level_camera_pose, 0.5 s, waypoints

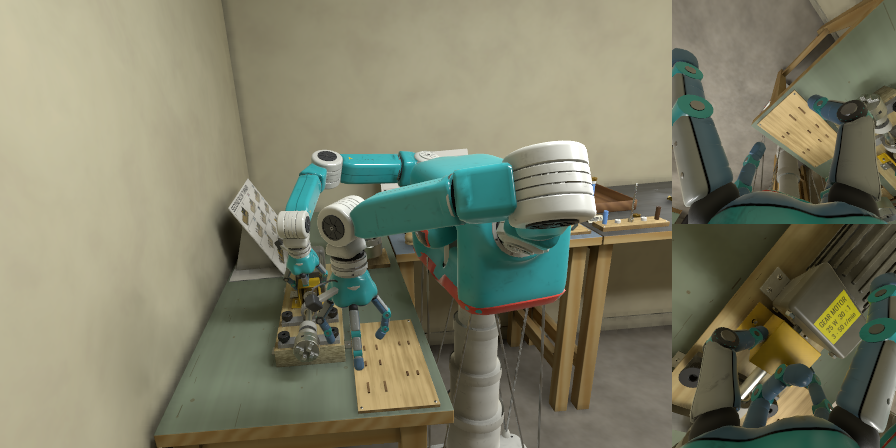R -122 535 1028, 4 95 32, 100 -5 0, 53, tips 0 -31 123, 96 0 108, 0 35 125, 17 0 79. L -3 432 629, 0 100 0, -100 0 -3, 70, tips 0 42 123, 96 0 109, 0 -41 123, -94 0 110. Base. Camera 634, -3 33 94, 100 8 0
R470634507504595532600495500053t500500500i500500500m500500500r500500500 L499608407500600500400500497070t500500500i500500500m500500500r500500500 B500500500

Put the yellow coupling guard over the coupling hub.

R470635507504595532600496500038t500512496i502500499m500484496 L499608407500600500400500497069t500501500r497500498
